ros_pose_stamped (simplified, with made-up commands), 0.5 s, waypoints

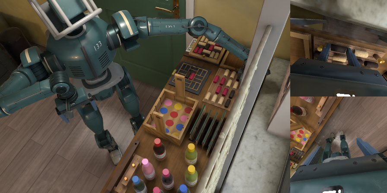R 333 -115 352, 0 0 -100, 0 -100 0, 110. L 373 690 30, -2 0 -100, 60 -80 -2, 51. Base. Camera 968 6 1221, -55 13 -82, 42 90 -13
right_pose: {position: {x: 0.3333, y: -0.1147, z: 0.3517}, orientation: {x: -1.000, y: 0.000, z: 0.000, w: 0.000}}
right_gripper: {position: 0.1100}
left_pose: {position: {x: 0.3730, y: 0.6896, z: 0.0303}, orientation: {x: -0.949, y: -0.314, z: 0.009, w: 0.005}}
left_gripper: {position: 0.0511}
base: {forward: 0.0000, left: 0.0000, turn_left: 0.000}

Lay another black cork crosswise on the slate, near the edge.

right_pose: {position: {x: 0.3333, y: -0.1148, z: 0.3517}, orientation: {x: -1.000, y: 0.000, z: 0.000, w: 0.000}}
left_pose: {position: {x: 0.3725, y: 0.6897, z: 0.0303}, orientation: {x: -0.949, y: -0.316, z: 0.007, w: 0.002}}
left_gripper: {position: 0.0420}
base: {forward: 0.0000, left: 0.0001, turn_left: 0.000}
